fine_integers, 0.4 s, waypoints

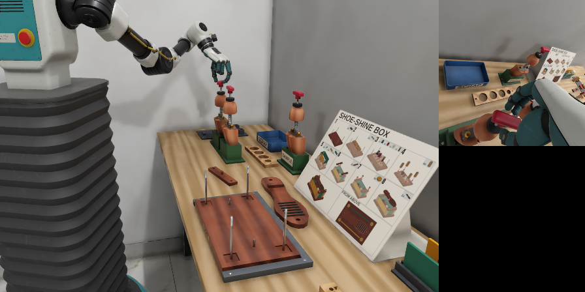R 535 -453 306, 0 1 -100, -37 -93 0, 30, tips 15 24 124, 24 69 125, 6 70 125, -10 40 63, -21 39 56. Base. Camera -978 -707 536, 93 16 -33, 17 -99 -1
53524,-45300,30649,-30806,5854,87,2994,1453,2425,12440,2407,6866,12486,645,6971,12540,-997,4003,6284,-2127,3943,5623,0,0,0

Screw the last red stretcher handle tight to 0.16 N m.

53538,-45397,32241,-31363,-884,24,3011,1474,2389,12413,2408,6859,12481,640,7032,12484,-975,4007,6571,-2128,3943,5808,5,22,-1
